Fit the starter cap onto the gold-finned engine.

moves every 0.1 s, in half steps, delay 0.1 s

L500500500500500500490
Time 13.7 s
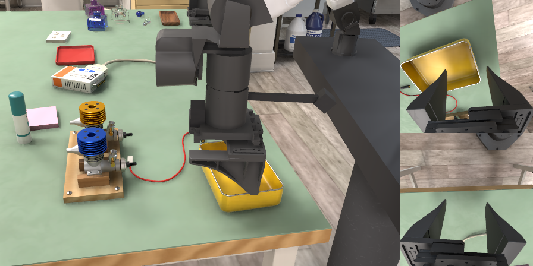C532 R520600528500600499504499400075 L523600379500600501501501400075

L499498507498506499500
L497492519495516496488
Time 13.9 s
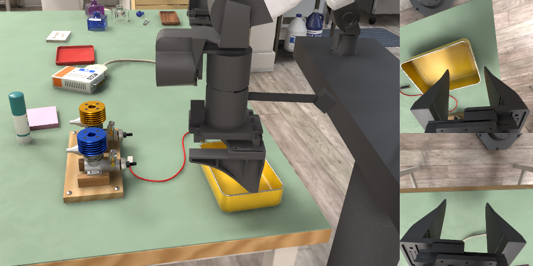C532 R520600528500600499504499400075 L523600379500600501501501400065

L494488532492528493500
L489482543489542491490
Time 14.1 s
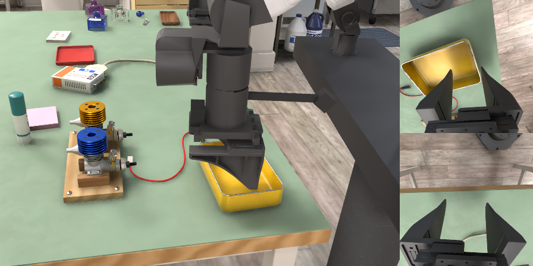C532 R520600528500600499504499400075 L523600380500600501500501400054

L487484552489552488500
L491486550488556487490
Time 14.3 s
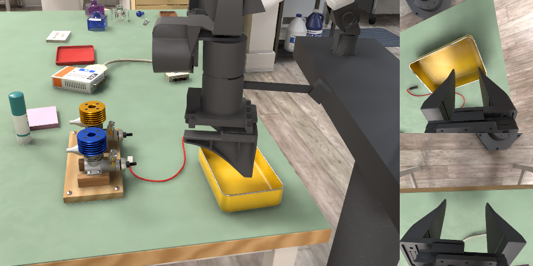C532 R520600528500600499504499400075 L521598384500600499490499400044

L495488549486556485500
L498490546486556485490
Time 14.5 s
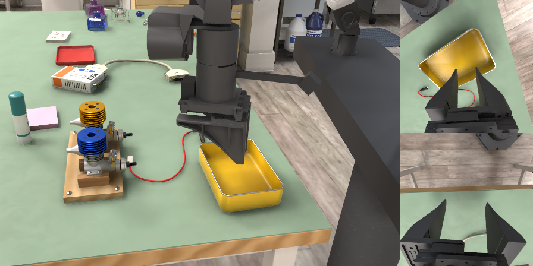C532 R520600528500600499504499400075 L519597388501600497477497403034

L495490546485558487500
L494492547485558487500
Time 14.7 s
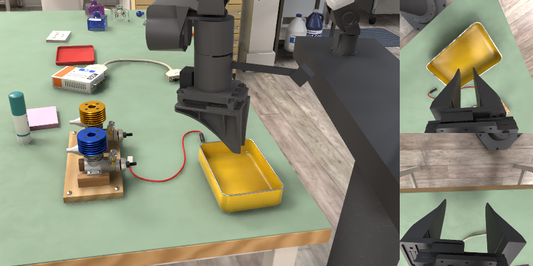C532 R520600528500600499504499400075 L519595393502600494465495407024

L490494549483558486500
L488496548485558487500
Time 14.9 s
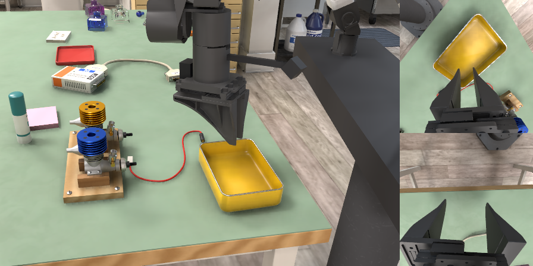C532 R520600528500600499504499400075 L518594397503600491452493412024

L485500548485558487500
L487502546485558487500
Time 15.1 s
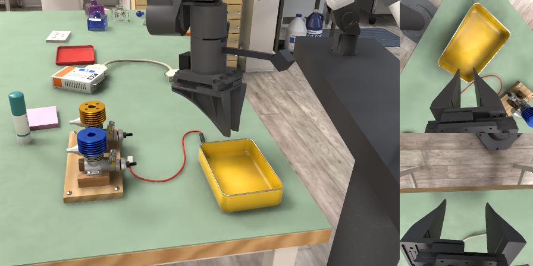C532 R520600528500600499504499400075 L516594402503599488441492419024

L485506548485556490500
L482510548485556490500
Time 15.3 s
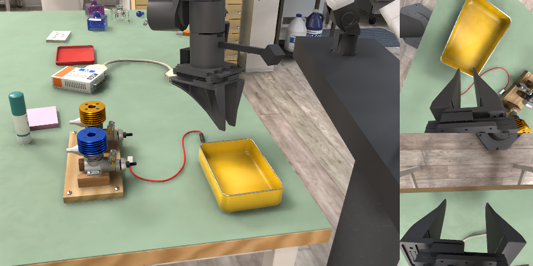C532 R520600528500600499504499400075 L515594406503599485431491428024

L482512548485556493500
L478512550485556493500
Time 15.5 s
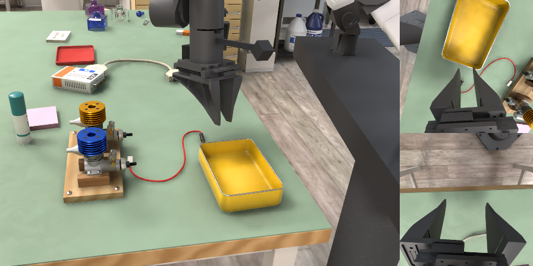C532 R520600528500600499504499400075 L514594411502598483423490437024

L477514551487556494500
L476516553485556495500
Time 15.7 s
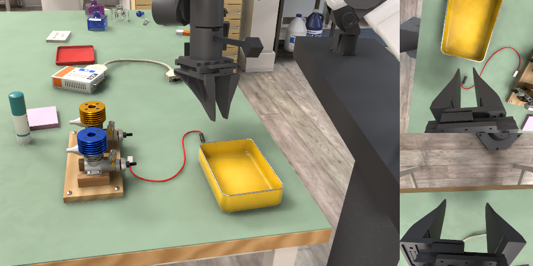C532 R520600528500600499504499400075 L512594415500598480415490448024

L477522554487556497500
L480526554485554495500
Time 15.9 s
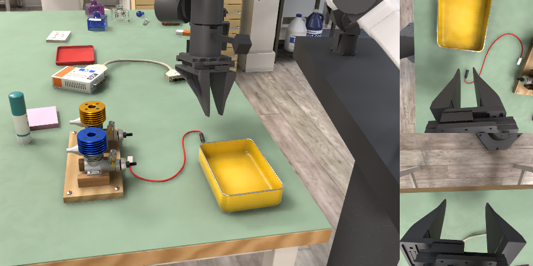C532 R520600528500600499504499400075 L510595420497598479410489459024

L483532551487550494500
L485536548488544495500
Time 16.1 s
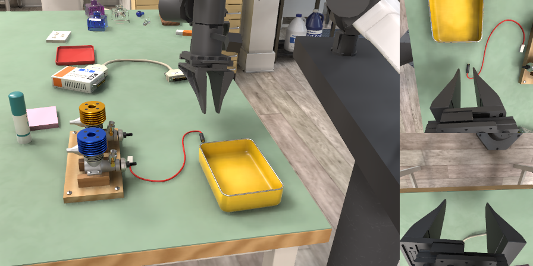C532 R520600528500600499504499400075 L509596424495597477405488470024

L486538541490534497500
L484536534494526500500
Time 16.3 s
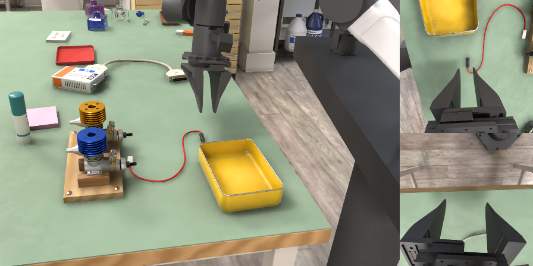C532 R520600528500600499504499400075 L508598428493597476403488480024

L479530527
hold
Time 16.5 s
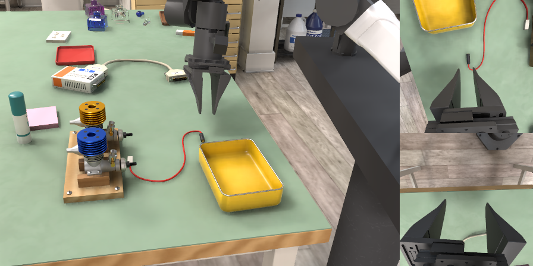C532 R520600528500600499504499400075 L508601431493597476402489485024

L484516510
L489512506497506503500
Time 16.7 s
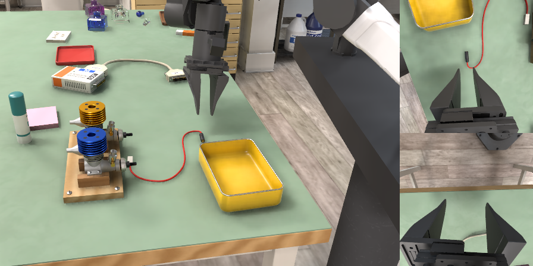C532 R520600528500600499504499400075 L507601432491597476402488487024

hold
hold
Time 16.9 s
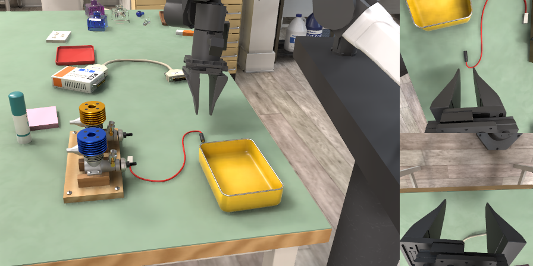C532 R520600528500600499504499400075 L506601432491597477402488488024

L496514502497504500500
L499524492495502493500
L503536481495502485500
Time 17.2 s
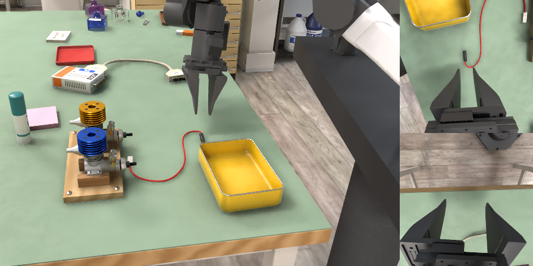C532 R520600528500600499504499400075 L506601432490597477402487488024

L503556479496500483500
L501572480496502483500
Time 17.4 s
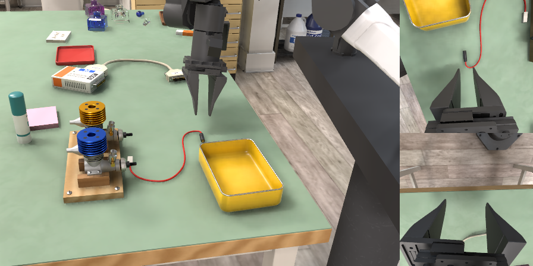C532 R520600528500600499504499400075 L506602431492597476401489488024

L500572482
L500564487498500490500
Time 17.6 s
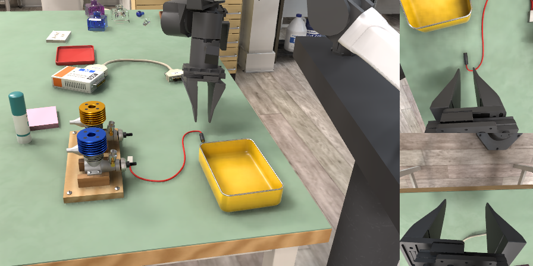C532 R520600528500600499504499400075 L506606430495597475401492488024

L502556491
L502546494
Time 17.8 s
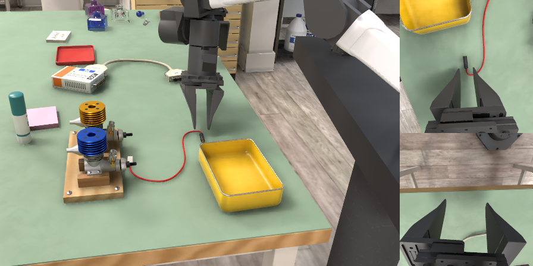C532 R520600528500600499504499400075 L505609429496597475401493488024

L505540494
L505538494498498493500
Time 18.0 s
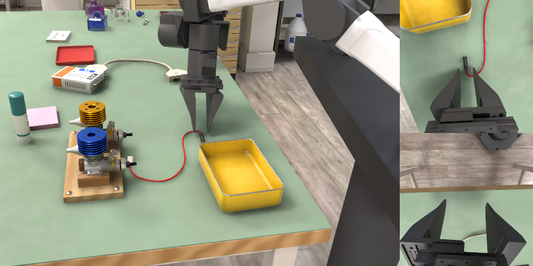C532 R520600528500600499504499400075 L505611429496597475401493488024

L507534495
hold
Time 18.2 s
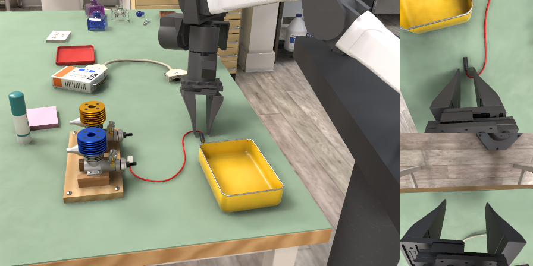C532 R520600528500600499504499400075 L506611429496597474401493488024

hold
L505528497500500494476
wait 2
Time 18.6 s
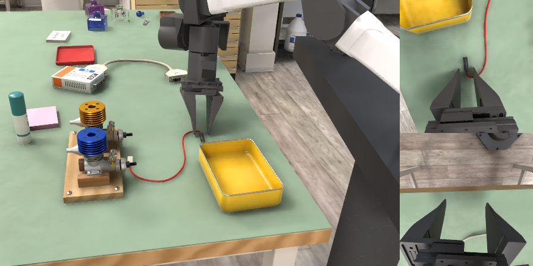C532 R520600528500600499504499400075 L506611429496597474401493488024

hold
hold
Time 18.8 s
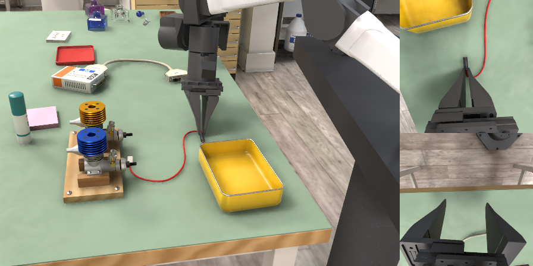C532 R520600528500600499504499400075 L505611429496597475401493488006

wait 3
L497498497504496501500
L486468498513492509500
L473442498524486518500
L460420495536480526500
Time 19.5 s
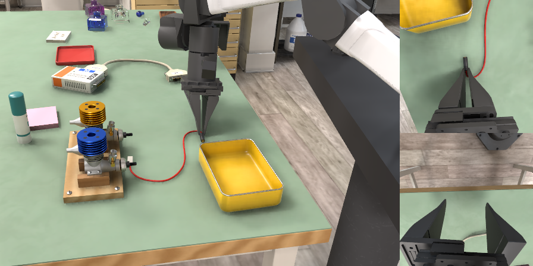C532 R520600528500600499504499400075 L505611429496597475401493488006

L447404497544474535500
L441400502548474539500
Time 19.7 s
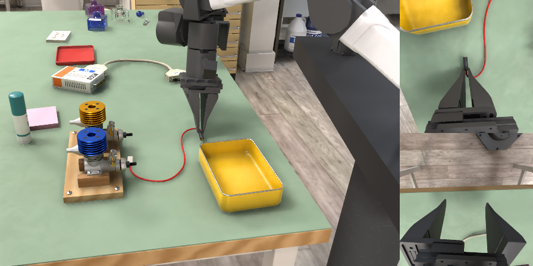C532 R520600528500600499504499400075 L504608428494598481402490483006

L439410506550474540500
L443428509548476536500
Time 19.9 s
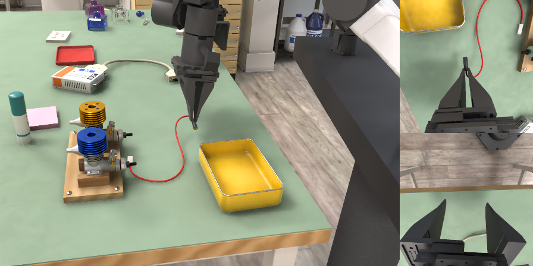C532 R520600528500600499504499400075 L500600426485598490405483475006

L444438510547476535500
L441440510548476536500
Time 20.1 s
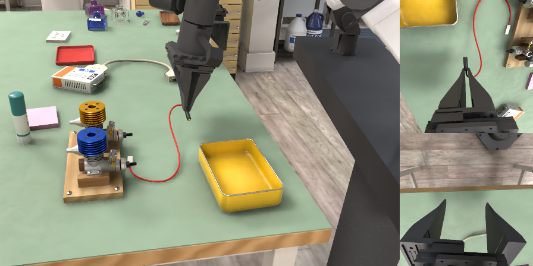C532 R520600528500600499504499400075 L496595426478598499408479468006

L438436508550478537500
L435428508551478539500
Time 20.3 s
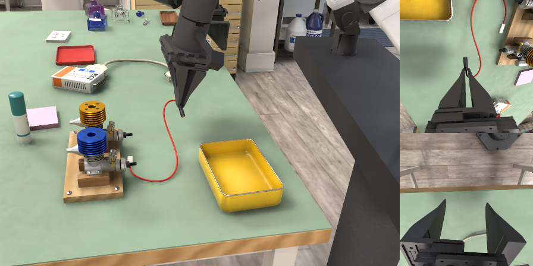C532 R520600528500600499504499400075 L493593426472596506411476461006

L432422505550478540500
L434422504548478539500
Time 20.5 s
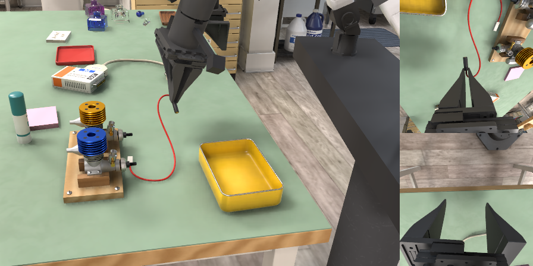C532 R520600528500600499504499400075 L490590425465593514415474454006

L439426500547478538500
L443430499545478536500
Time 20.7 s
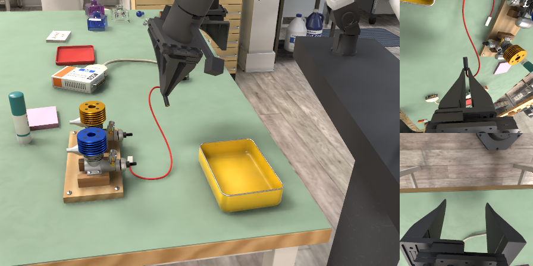C532 R520600528500600499504499400075 L486586424456588520420472447006

L444432497545478536500
L444430497545478536500
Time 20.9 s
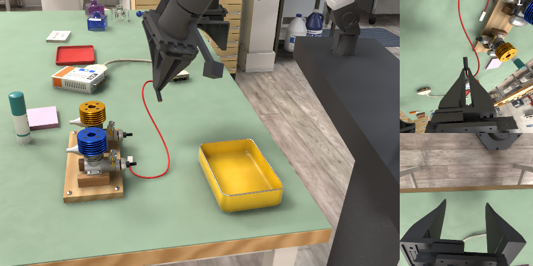C532 R520600528500600499504499400075 L483583423450583525424472441006

L443428496546478539500
L444426494546480539500
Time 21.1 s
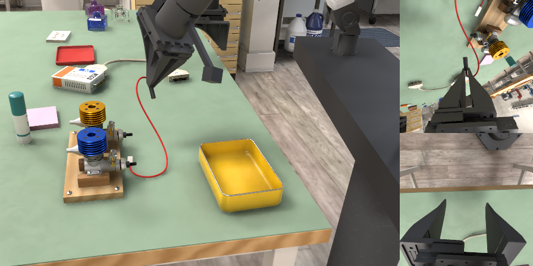C532 R520600528500600499504499400075 L480581422443577529429473435006

L444424491546480539500
L444424491547480540500
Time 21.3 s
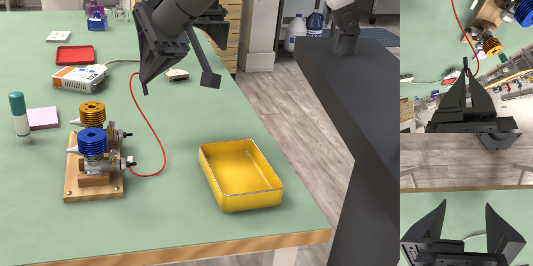C532 R520600528500600499504499400075 L477578421437571532435474429006

L445424490547480540500
L449426488547480540500
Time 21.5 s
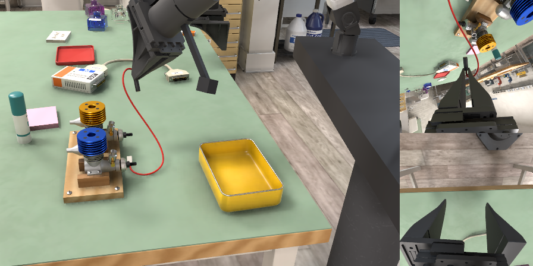C532 R520600528500600499504499400075 L474576419431563535440476424006

L451428490547480540500
L451430490544480541500
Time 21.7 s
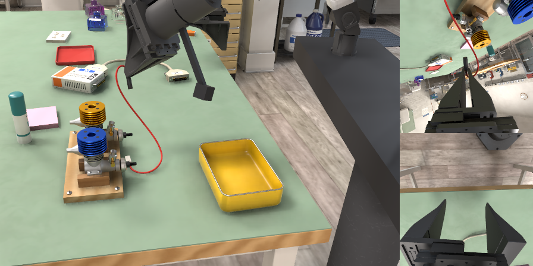C532 R520600528500600499504499400075 L471574418425555536446479419006

L449450488544478538500
L449468485542478534500
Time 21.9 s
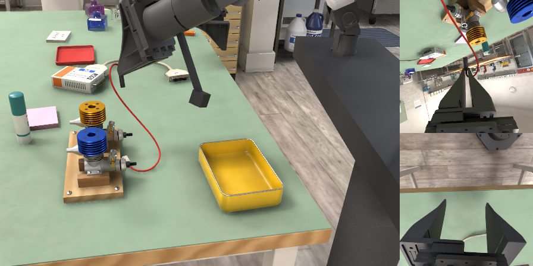C532 R520600528500600499504499400075 L468573417420547537451483414006

L453480478539476531500
L457490473538476527500
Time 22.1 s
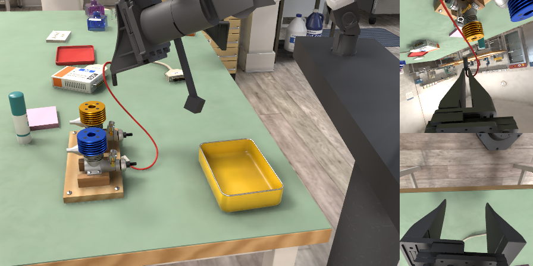C532 R520600528500600499504499400075 L466572416415539536456488411006

L465504473533478520500
L472520474526480512500
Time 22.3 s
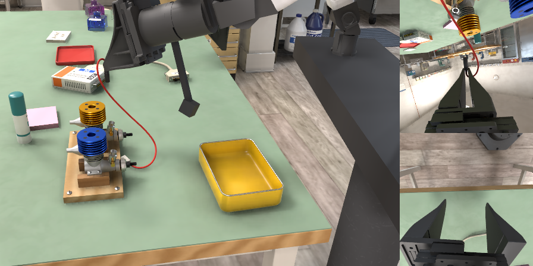C532 R520600528500600499504499400075 L463570414411530535461492408006

L481532479
L487536481513488500500
